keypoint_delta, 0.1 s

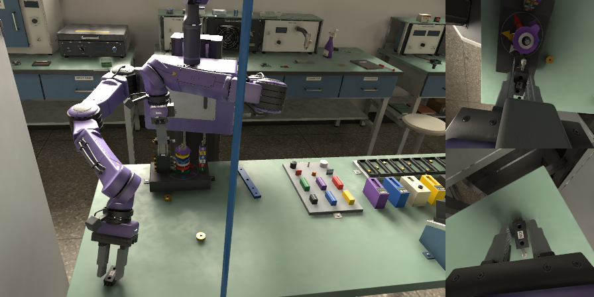R -230 673 546, -8 86 -50, -99 0 16, 33. L -165 531 951, 6 100 -4, 15 -5 -99, 21. Base. Camera 698, 3 51 86, 100 -5 0

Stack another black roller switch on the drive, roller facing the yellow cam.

R500504500 L499508501497501520503499478
